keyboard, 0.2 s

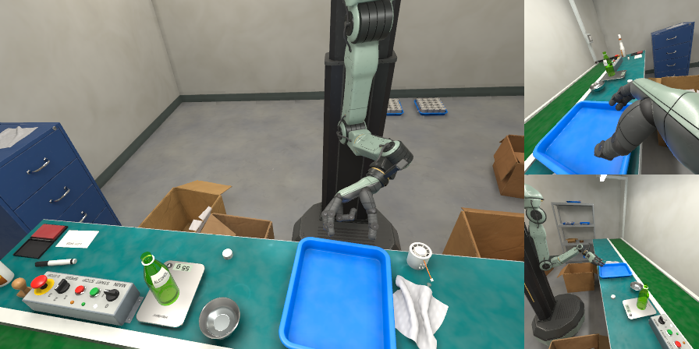R 175 632 526, -17 59 -79, -98 -3 18, 88, tips 19 3 149, 31 110 150, 8 110 150, -14 48 80. Camera 1501, -7 61 79, 99 11 0

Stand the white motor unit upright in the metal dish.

> d46 r1 w2 q3
